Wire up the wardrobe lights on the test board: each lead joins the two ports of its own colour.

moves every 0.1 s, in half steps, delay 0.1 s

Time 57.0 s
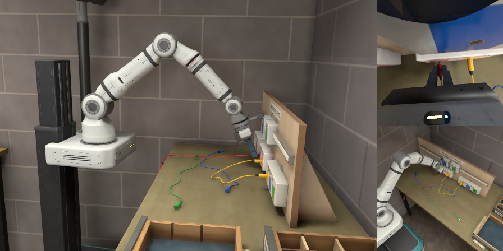C512 R572610592541591496490500401012e477497607

R513500499
hold
hold
R521500497499500494500
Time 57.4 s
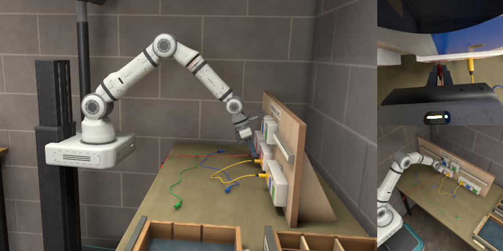C512 R572610593541591496490500401012e477497607

R531500497500500493500
R539500495498500492500
R545500494499500490500
hold
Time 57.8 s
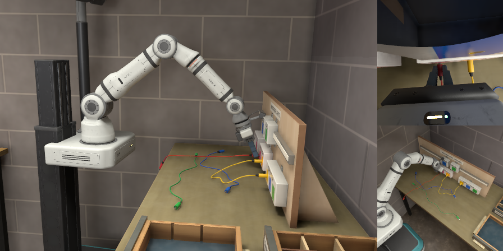C512 R573610592541591496490500401012e478498606

R539500495
hold
hold
R524500497498500492500
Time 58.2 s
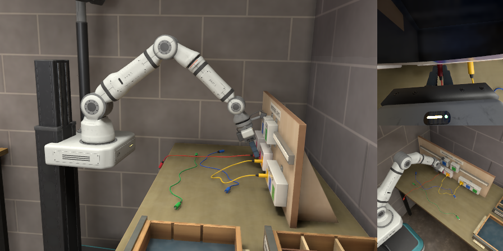C512 R574610592541591496490500401012e479499606

R514500497499500494500
R506500499
R497500501499500497500
R496500499
